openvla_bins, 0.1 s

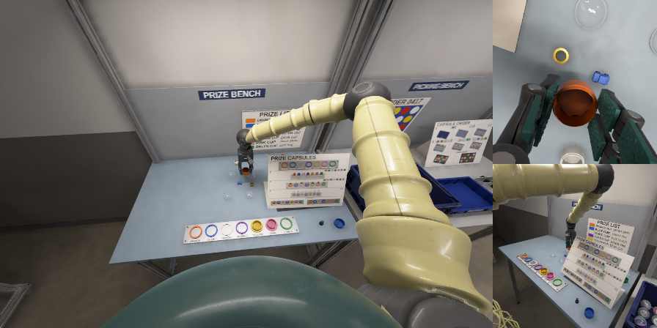R -4 31 969, 1 70 72, -99 8 -6, 44. Base. Camera 827, 0 -70 -71

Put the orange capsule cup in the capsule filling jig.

113 141 115 128 128 128 93 128 128 128
